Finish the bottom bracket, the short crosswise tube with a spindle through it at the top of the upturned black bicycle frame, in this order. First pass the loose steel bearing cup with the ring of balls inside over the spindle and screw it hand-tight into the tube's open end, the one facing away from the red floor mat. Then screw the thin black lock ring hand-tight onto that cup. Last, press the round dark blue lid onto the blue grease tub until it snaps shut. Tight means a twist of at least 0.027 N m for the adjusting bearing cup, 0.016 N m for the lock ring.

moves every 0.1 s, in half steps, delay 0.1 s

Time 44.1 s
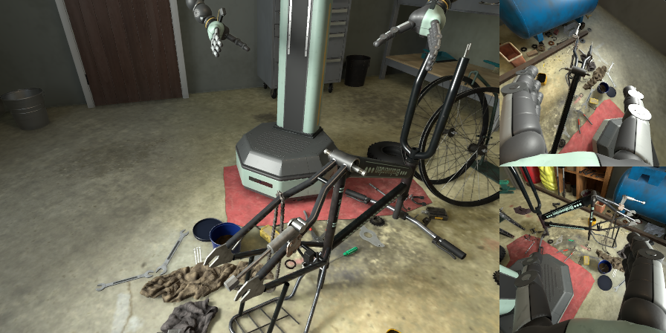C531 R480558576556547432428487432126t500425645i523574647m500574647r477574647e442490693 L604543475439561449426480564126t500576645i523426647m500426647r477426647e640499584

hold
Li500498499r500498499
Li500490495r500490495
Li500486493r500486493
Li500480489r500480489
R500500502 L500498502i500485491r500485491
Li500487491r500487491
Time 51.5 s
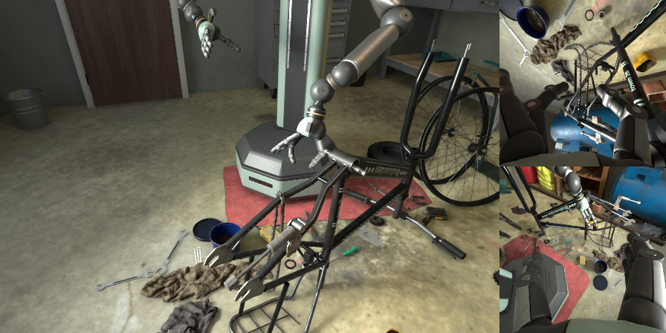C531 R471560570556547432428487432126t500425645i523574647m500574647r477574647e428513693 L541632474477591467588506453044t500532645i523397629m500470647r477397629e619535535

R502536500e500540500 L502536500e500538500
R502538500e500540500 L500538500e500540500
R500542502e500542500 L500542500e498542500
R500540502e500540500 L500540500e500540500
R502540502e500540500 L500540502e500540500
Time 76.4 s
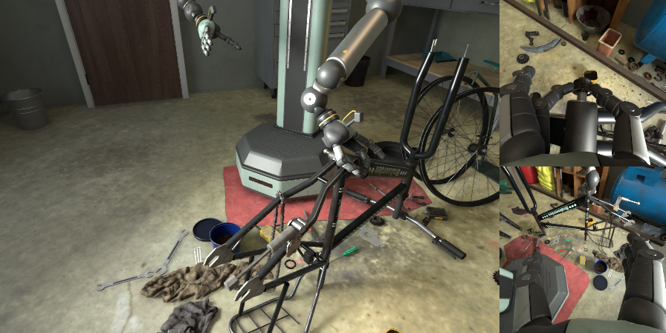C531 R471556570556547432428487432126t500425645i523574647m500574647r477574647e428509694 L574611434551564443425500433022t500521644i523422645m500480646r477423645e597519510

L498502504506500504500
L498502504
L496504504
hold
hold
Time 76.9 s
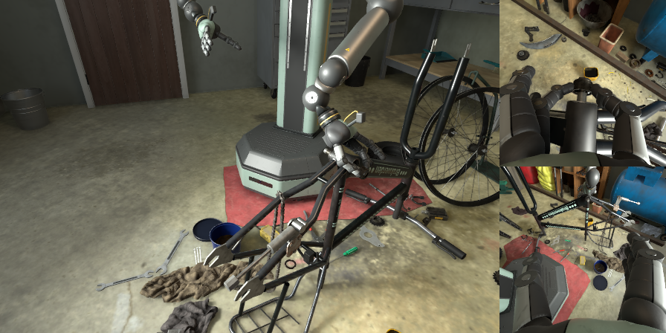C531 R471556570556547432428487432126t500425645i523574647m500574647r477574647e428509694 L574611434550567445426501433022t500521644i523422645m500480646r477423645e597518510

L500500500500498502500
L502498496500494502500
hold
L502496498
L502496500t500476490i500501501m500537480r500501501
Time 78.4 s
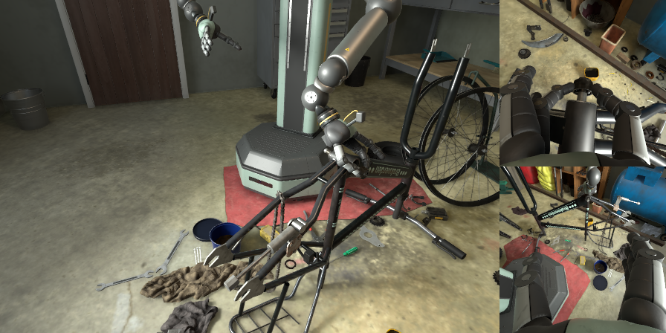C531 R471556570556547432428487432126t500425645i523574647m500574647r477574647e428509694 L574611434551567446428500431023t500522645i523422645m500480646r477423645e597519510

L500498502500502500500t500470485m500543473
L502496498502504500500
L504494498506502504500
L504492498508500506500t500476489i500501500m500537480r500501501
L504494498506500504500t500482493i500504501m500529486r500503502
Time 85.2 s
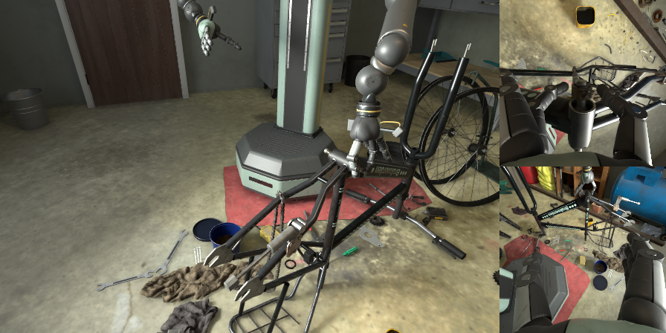C531 R471556570556547432428487432126t500425645i523574647m500574647r477574647e428509694 L575611433501598478424486437043t500531645i523399630m500470646r477398629e609512509

Lt500495500m500504500
Lt500495500m500504500
Lt500495500m500504500
Lt500498500i500499499m500503500
Lt500493498i500501500m500511497r500503503
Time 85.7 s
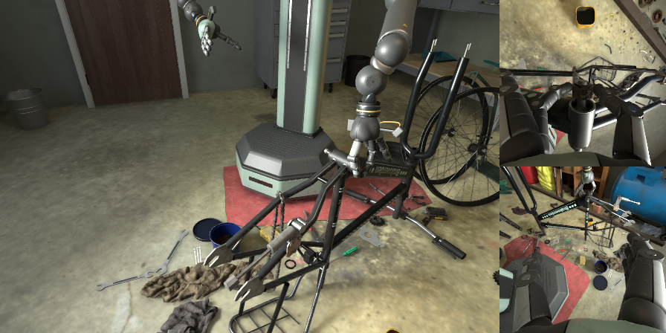C531 R471556570556547432428487432126t500425645i523574647m500574647r477574647e428509694 L575611433501598478424486437029t500524645i523399630m500477647r477398629e609512509

Lt500487496i500503503m500520493r500506505
Lt500483494i500506505m500525490r500506505
Li500506505r500506505
Lt500482494i500507505m500525490r500506505
L498492504502500502500t500483494r500507505
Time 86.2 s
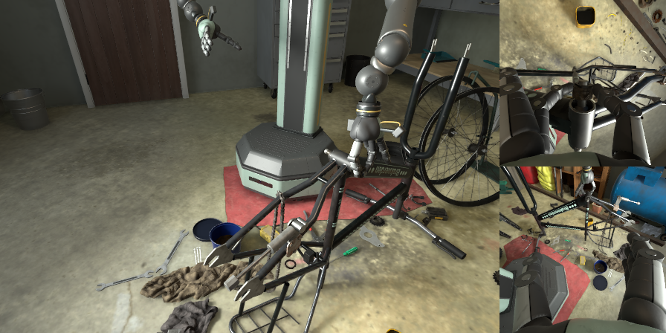C531 R471556570556547432428487432126t500425645i523574647m500574647r477574647e428509694 L575611433501598478424486437026t500523645i523406636m500479646r477404635e609512509

L496486504506500506500i500503502r500506504
L496484504510500509500
L498488504511500511500i500499499r500505503
L496494506510500509500r500505503
L496496508506500504500
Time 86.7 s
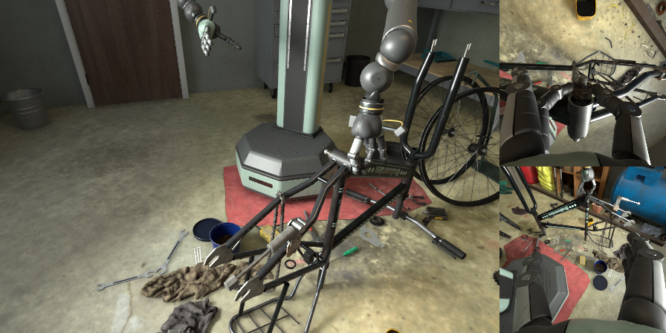C531 R471556570556547432428487432126t500425645i523574647m500574647r477574647e428509694 L574609434495599484425486436025t500522645i523413641m500479646r477411640e608510507

L496498506m500521492r500504502
L498502504t500488496m500516494
L500504504498500498500t500491497m500513496r500503501
L498504504494500496500t500493498m500510497r500503501
L498502506489500489500t500494498m500509497r500503501
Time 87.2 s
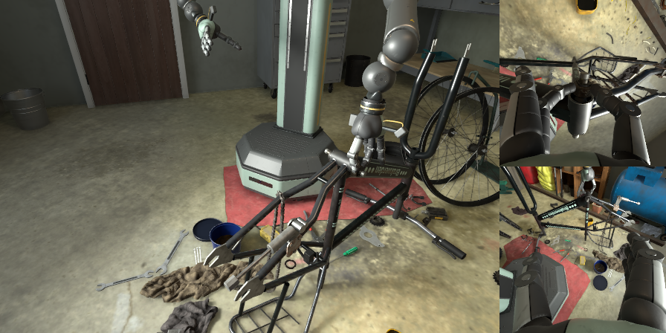C531 R471556570556547432428487432126t500425645i523574647m500574647r477574647e428509694 L573609435494599486425486435021t500521644i523416643m500482646r477418643e608510507

L498500506485500487500t500495499m500508498r500504502
L498500508487500489500m500507498r500502501
L496498506490500493500t500496499i500494496m500506498r500499500
Li500493496r500497499
Lt500497499i500492495m500505499r500496498
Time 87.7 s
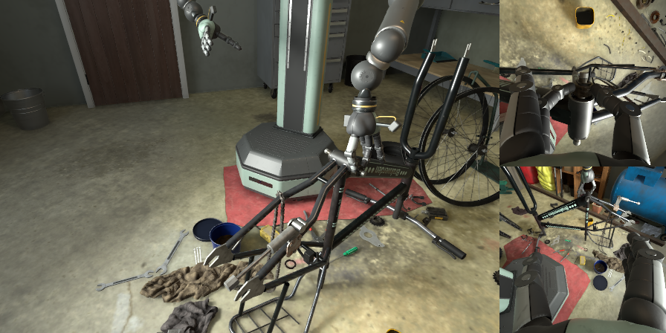C531 R471556570556547432428487432126t500425645i523574647m500574647r477574647e428509694 L573609435502597475424486437023t500521645i523415643m500481646r477420644e612511510

Li500493495m500505499r500495497
Li500495497r500495497
Lr500495497
L502500502504500502500i500496497m500504499r500496498
L504502500506500504500t500498500r500496498
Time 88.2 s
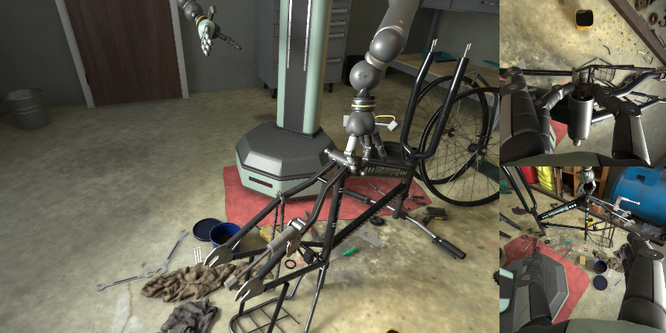C531 R471555570556547432428487432126t500425645i523574647m500574647r477574647e428509694 L573609435502597475424486437023t500521645i523408638m500480646r477414641e612511509

L504504498i500499499r500497498
L504506498m500503499
L502506498t500499500m500501500r500501500
Lt500500499m500499500r500501501
L502504500r500501501
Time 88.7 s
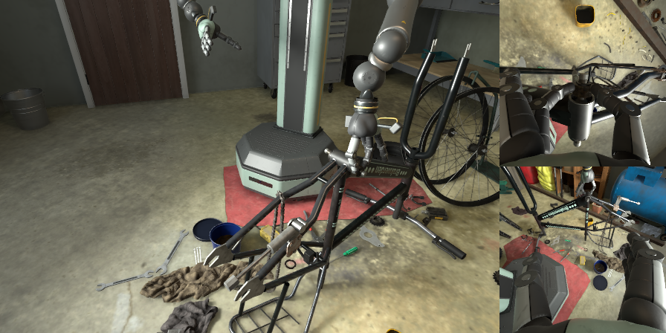C531 R471555570556547432428487432126t500425645i523574647m500574647r477574647e428509694 L573610435500597478424486437024t500522645i523406636m500480646r477411639e611511509

Lt500501500m500499500
Lt500502500
Lt500504500m500497500
Lt500507500i500497498m500494500r500496497
Lt500507500i500495496m500493500r500491494
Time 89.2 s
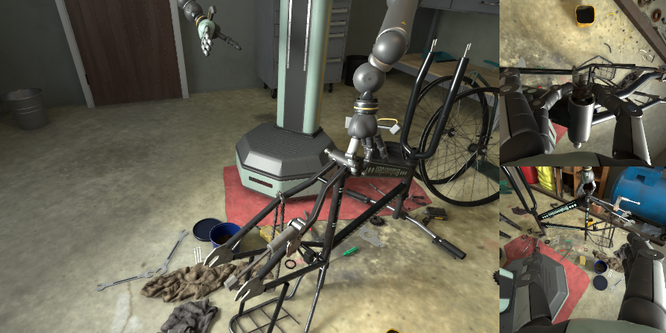C531 R471556570556547432428487432126t500425645i523574647m500574647r477574647e428509694 L573610435501597478424486437029t500524645i523406636m500478646r477412640e611511509

Lt500504500i500494495m500496500r500489492
Lt500501500i500496496m500499500r500491493
Lr500494495
L502500500
L504506498r500498498
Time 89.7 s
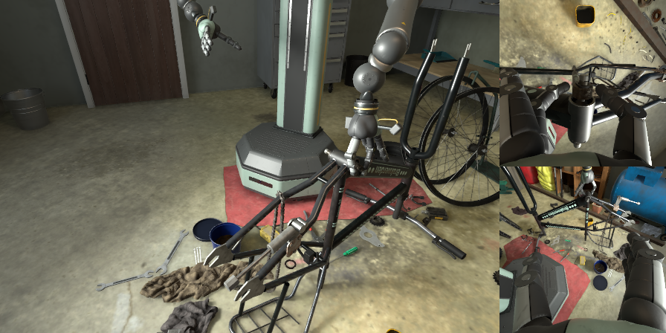C531 R471555570556547432428487432126t500425645i523574647m500574647r477574647e428509694 L573610435501597478424486437040t500529645i523403634m500472647r477399631e611511509

L504508498
L502506498r500499499
Li500496497r500497497
hold
hold
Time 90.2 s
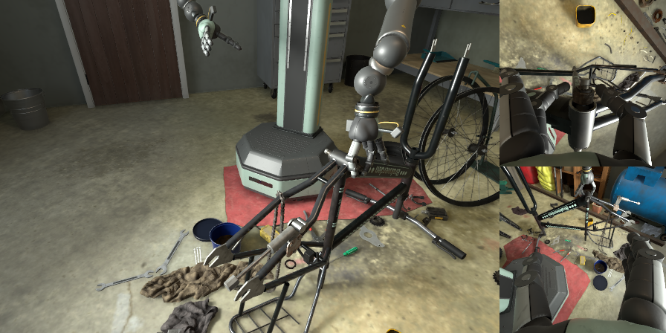C531 R471556570556547432428487432126t500425645i523574647m500574647r477574647e428509694 L574612434501597478424486437039t500529645i523403634m500472647r477400631e610512509

L498496502t500497500i500496496m500503500r500498498
L496496504t500494500m500505500
Lt500494500i500497497m500505500
Lm500505500
Lt500496500m500505500
